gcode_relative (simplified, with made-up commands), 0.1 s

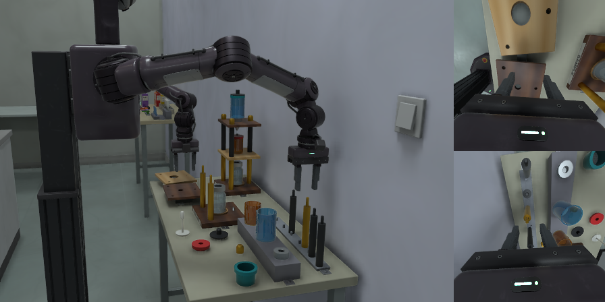R 607 -254 205, -1 0 -100, -100 2 1, 43. L 342 346 112, 0 0 -100, 100 1 0, 61. Base. Camera 56 -1367 602, 26 94 -23, 97 -26 1

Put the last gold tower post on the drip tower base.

T1 G91 G1 X0.4 Y-1.7 Z-2.2 A-0.1 B0.0 C0.7 S43.5
